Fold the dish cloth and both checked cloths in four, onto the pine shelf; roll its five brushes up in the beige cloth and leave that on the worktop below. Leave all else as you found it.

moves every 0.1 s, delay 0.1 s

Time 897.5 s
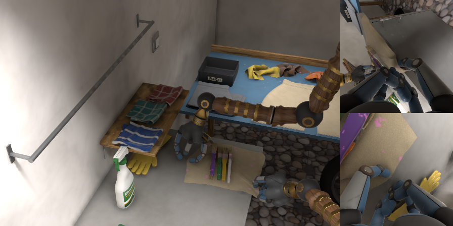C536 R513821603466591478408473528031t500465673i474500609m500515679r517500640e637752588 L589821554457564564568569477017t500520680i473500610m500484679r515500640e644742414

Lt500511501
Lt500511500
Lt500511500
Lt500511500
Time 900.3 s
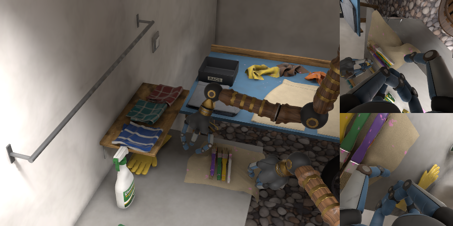C536 R521813611465591478408472529032t500464674i474500609m500515679r517500640e642753587 L584803554469578555582551474042t500542676i473500610m500480679r515500640e636744415

R510499509 L474497509497498496500
R510499509 L473498509497498495500
R510499509 L471498509497499495500
R510499509500501500500 L470497510498499496500e487511531
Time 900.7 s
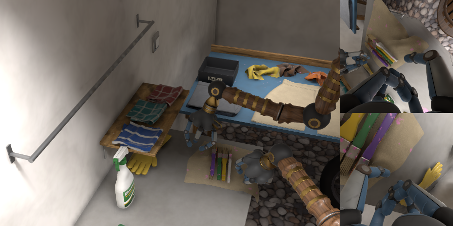C536 R525813615465591479409472529032t500464674i474500609m500515679r517500640e645753587 L574802557472581551585545474042t500542676i473500610m500480679r515500640e632749426

R509499509 L470498510497499496500e487510533
R508499508 L471498510497499495500
R507499506 L471498509497498495500
R507499505 L473498509497498496500
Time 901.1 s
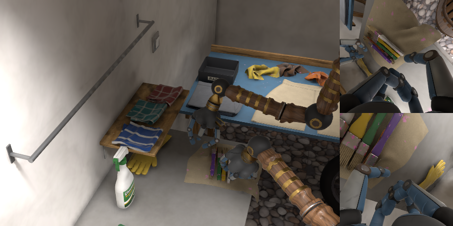C536 R529813619465591479409472530032t500464674i474500609m500515679r517500640e647754587 L559802562479586547589537473042t500542676i473500610m500480679r515500640e628753440

R506499504500501500500 L475498509498499496500
R504499503 L476500508498499496500
R504500502 L477501507498499497500
R504501502 L478502507498499498500
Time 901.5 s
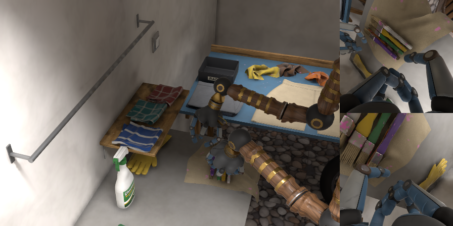C536 R531813621465591479409472531032t500464674i474500609m500515679r517500640e648754587 L547802566484589543592529473042t500542676i473500610m500480679r515500640e624755456

R503501502 L479503507499499499500
R503502502 L481504507499499499500
R503502501 L482504507499499499500
R503503501 L482505507499499499500
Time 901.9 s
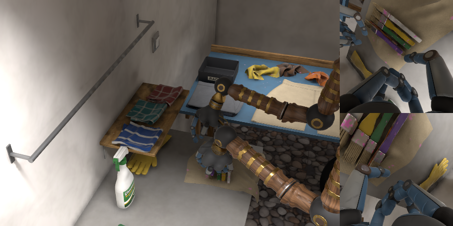C536 R532814623465591479409472531032t500464674i474500609m500515679r517500640e649754587 L537804570487590541593526474042t500542676i473500610m500480679r515500640e620755467

R503503501 L483506506499499498500
R502503500 L484506506
R502502500 L485506506499499499500
R502502500 L487506505499499499500
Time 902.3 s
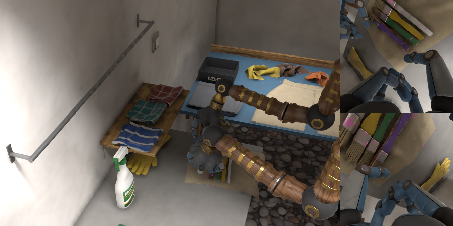C536 R533815623465591479409472531032t500464674i474500609m500515679r517500640e649754587 L530806573489591540594523474042t500542676i473500610m500480679r515500640e616754477

R502502500 L488506504499500499500
R501502499 L488506504499500499500
R501502499 L489505505499499499500
R501502499 L491504504
